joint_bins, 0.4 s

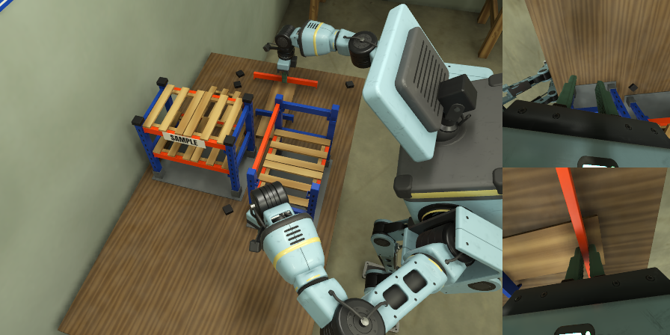R joints 116 38 -109 30 107 -78 -12, 639 -516 45, 0 0 -100, 4 -100 0, 11. L joints 145 57 -105 108 106 -93 -60, 476 300 232, 0 1 -100, 94 -35 0, 35. Torso joints 382. Base. Camera 353 724 1198, 20 -54 -82, -95 -30 -4

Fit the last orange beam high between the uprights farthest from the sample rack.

147 132 114 138 135 119 132 0 128 128 128 128 128 128 128 80 129 128 128 128
